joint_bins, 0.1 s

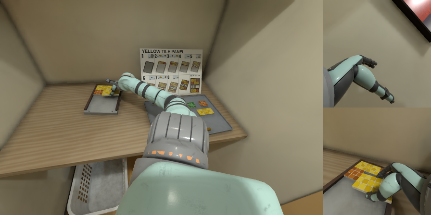R joints 1 61 14 74 56 -49 85, 454 -691 888, 56 18 -81, 30 -96 0, 30, tips 12 10 104, 12 67 105, 5 38 52. L joints -31 20 -2 130 34 19 58, 348 285 990, 79 -60 17, -55 -80 -25, 81, tips 13 10 103, 18 -89 104, 3 -89 105. Torso joints 267. Base. Head -78 41. Camera 60 -84 1401, 9 -74 -67, -97 -21 10

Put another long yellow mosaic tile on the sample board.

129 127 127 126 126 130 127 47 128 128 128 128 128 128 128 128 128 128 128 128 128 128 128 128 255 128 128 128 128 128 128 128 128 128 128 128 128 128 128 128
